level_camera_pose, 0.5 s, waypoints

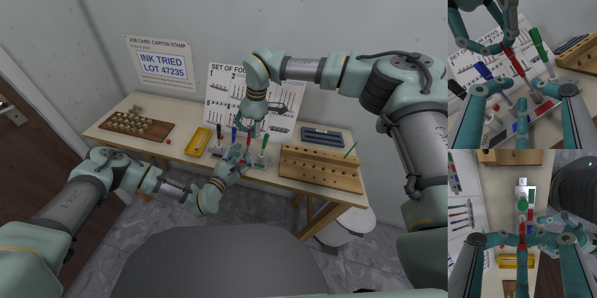R 95 440 468, 0 100 0, -72 0 -69, 10, tips 0 -13 131, 11 6 132, -11 6 132. L 66 510 433, 53 0 85, 85 -1 -53, 36, tips 0 26 146, 23 -13 146, -23 -13 146. Base. Camera 594, 0 75 66, 100 0 0
R524610367500600500428500431010t500500500i500500500m500500500 L516628358553500585585499447036t500500500i500500500m500500500 B500500500

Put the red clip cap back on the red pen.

R524613367500600500428500431000t500507495i490493492m511494492 L516628358553500585585499447035m500501500
